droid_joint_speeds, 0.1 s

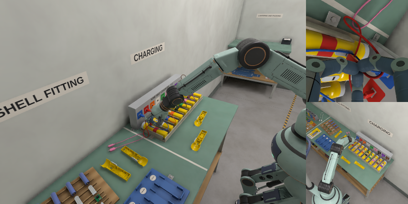R joints -15 47 77 -35 17 54, 702 165 83, 56 1 -83, 82 -15 55, 0, tips 0 -5 131, 9 4 133, -7 5 133. Torso joints 268. Base. Camera 338 801 679, 40 -74 -53, -89 -45 -4

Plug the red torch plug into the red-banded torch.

[0.00, -0.06, 0.02, 0.06, 0.03, -0.06, 1.00, 0.000, 0.000, 0.000, 0.000, 0.000, 0.000, 0.000, 0.000, 0.000, 0.000, 0.000, 0.000, 0.00]
